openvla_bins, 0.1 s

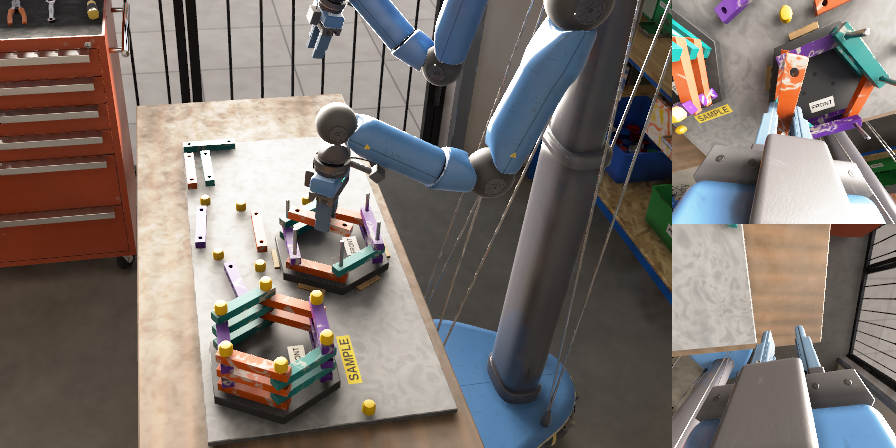R -51 -441 2016, -30 67 67, -33 -74 59, 32. L -21 -7 1579, -10 78 62, 34 -56 76, 21. Base. Camera 2020, 4 -78 -62

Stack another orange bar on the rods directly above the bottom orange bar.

128 128 128 128 128 128 87 128 131 129 128 129 125 0 128 128 128
